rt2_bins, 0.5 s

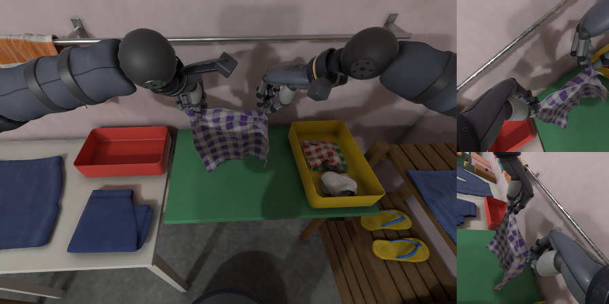R 528 -95 1101, 14 16 -98, 64 74 21, 0, tips 17 44 121, 21 57 125, 4 57 125, -12 52 122, -27 55 109. L 520 68 1101, 8 -9 -99, -100 4 -9, 0, tips 14 -43 125, 24 -52 126, 4 -51 125, -13 -47 121, -27 -49 110. Base. Head 0 50. Camera 128 0 1418, 64 0 -77, 0 -100 0

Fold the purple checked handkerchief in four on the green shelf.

0 91 126 122 128 128 150 255 128 128 128 128 128 128 128 128 128 128 128 128 128 128 128 92 127 122 129 133 134 255 128 128 128 128 128 128 128 128 128 128 128 128 128 128 128 128 128 128 128 128
